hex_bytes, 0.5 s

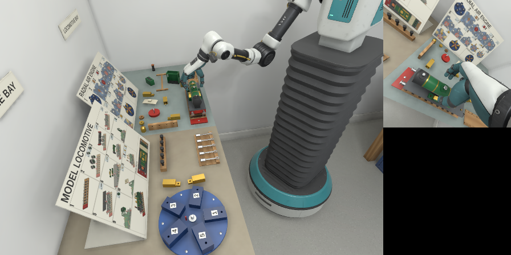R -33 567 919, 2 100 2, -99 3 -12, 57, tips 15 11 125, 24 83 126, 6 82 125, -10 40 66, -21 39 60. Base. Camera 1553, -5 67 74, 100 8 0

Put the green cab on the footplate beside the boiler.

6FF7806FC82279B564693800800800800800800800800800800800800800800800800800800
